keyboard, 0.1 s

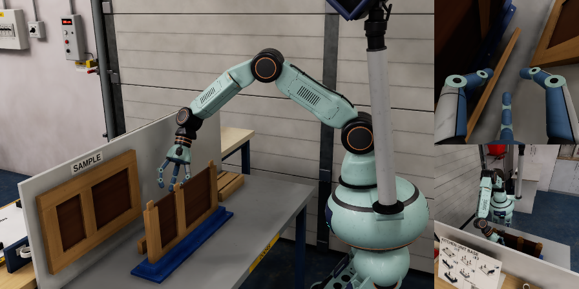R -188 684 1510, -28 82 -50, -87 0 49, 53, tips 0 -34 146, 30 17 146, -30 17 146. Base. Camera 839, -1 33 94, 100 4 0

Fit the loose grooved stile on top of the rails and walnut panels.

> d1 f15
